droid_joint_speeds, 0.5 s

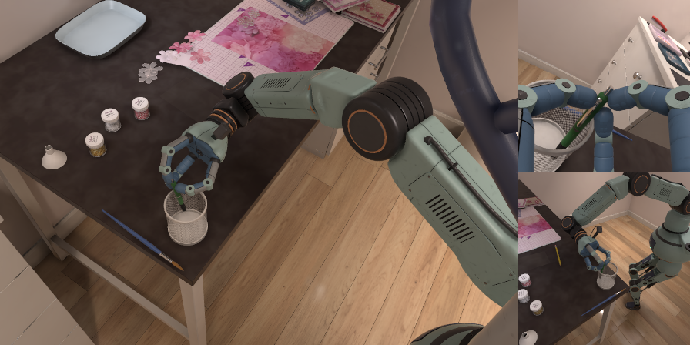R joints -29 60 60 69 94 -40, 374 495 993, -69 70 -17, 71 70 1, 10, tips 0 -16 132, 11 6 132, -10 6 131. Torso joints 264. Camera -98 486 1685, 56 -19 -81, -22 -97 8

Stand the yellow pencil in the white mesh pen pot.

[0.06, -0.13, -0.03, -0.20, -0.09, 0.13, 0.82, 0.000, -0.009, 0.001, 0.012, 0.008, 0.001, -0.013, 0.010, 0.002, 0.000]
